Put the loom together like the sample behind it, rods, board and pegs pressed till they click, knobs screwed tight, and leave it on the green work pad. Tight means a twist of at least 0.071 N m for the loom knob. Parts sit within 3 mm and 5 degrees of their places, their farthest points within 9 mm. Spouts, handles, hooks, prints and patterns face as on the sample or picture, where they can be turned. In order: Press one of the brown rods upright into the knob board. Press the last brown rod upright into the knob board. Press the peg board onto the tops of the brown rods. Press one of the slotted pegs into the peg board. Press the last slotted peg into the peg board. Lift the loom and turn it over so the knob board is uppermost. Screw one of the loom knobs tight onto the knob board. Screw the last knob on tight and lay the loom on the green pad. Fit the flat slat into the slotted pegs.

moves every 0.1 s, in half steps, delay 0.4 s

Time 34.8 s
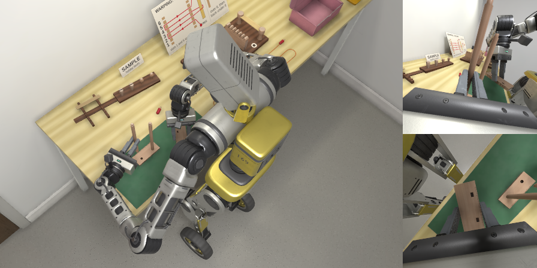C563 R501870433505594466401500485046e545833506 L458856424545500589589500455012e474829322

hold
hold
hold
hold
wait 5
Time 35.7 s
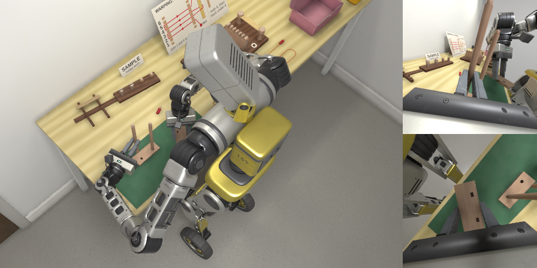C563 R501870433505594466401500485046e545833506 L458857424545500589589500455012e475830323

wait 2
L514502491
L527506481
L528508479
L521510481
L508512488
L500510496
L496508500
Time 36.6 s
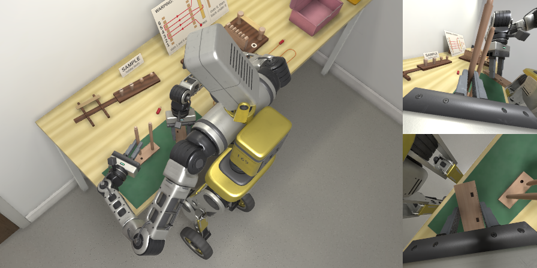C563 R501870433505594466401500485046e545833506 L462858422545500589589500455012e477829321

hold
L498502501
hold
hold
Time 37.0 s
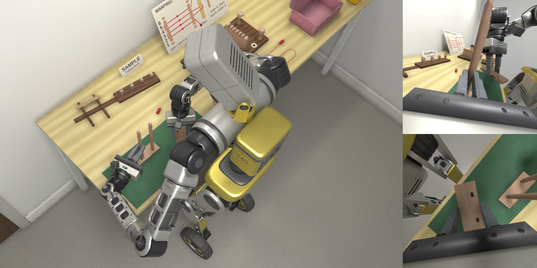C563 R501870433505594466401500485046e545833506 L463860420545500589589500455012e479829319

hold
L499502498
L497504497
L495508498
L496508500
L498508501
L500508500
